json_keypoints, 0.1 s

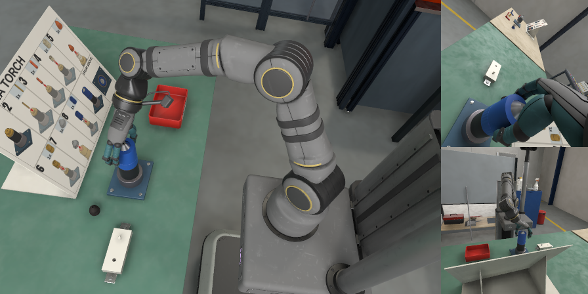R 491 -68 144, 0 0 -100, 35 94 0, 60, tips 13 3 104, 17 76 105, 3 76 105. Base. Camera 304 345 815, -5 -57 -82, -99 -9 12
{"arm": {"points": [490.2, -68.1, 263.7, 476.7, -105.9, 143.7, 504.8, -30.7, 143.7], "thumb": [13.0, 2.9, 104.3], "index": [17.3, 76.1, 105.4], "middle": [3.3, 75.6, 105.2]}, "base": [0.0, 0.0, 0.000]}

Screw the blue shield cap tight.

{"arm": {"points": [490.2, -70.3, 262.4, 503.2, -107.9, 142.3, 476.3, -32.2, 142.5], "thumb": [13.0, 3.2, 104.3], "index": [17.3, 76.0, 105.4], "middle": [3.3, 76.2, 105.1]}, "base": [0.0, -0.2, 0.000]}
